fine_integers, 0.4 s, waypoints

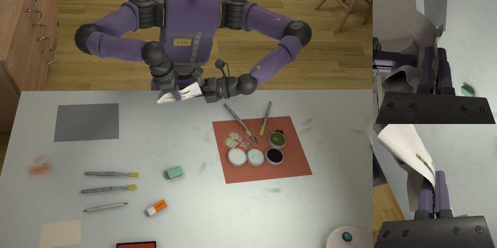R 371 -60 181, 7 42 -91, 98 -17 0, 2. L 343 -17 155, -16 -89 -42, 11 41 -91, 2. Camera 983 -156 958, -54 12 -83, 8 99 9
37135,-6021,18082,-21612,-18108,-4822,176,34258,-1667,15477,-2733,-25732,16474,242

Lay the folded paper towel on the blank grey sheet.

37159,-6007,18059,-21633,-18134,-4833,0,34921,-1339,14717,-7646,-26394,17396,579
